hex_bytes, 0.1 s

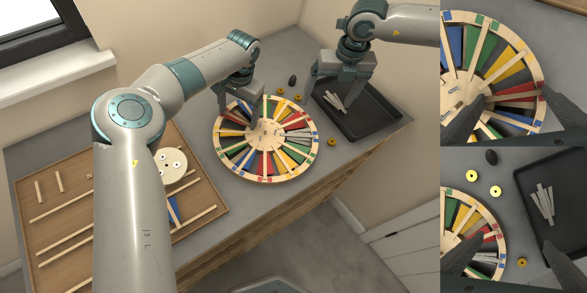R 296 589 498, 0 100 0, 100 0 -9, 111. L 36 651 492, 0 100 0, -82 0 58, 106. Base. Camera 1549, -3 86 51, 100 3 0

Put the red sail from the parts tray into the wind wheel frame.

80080080080080080021E800800800800800800401800800800
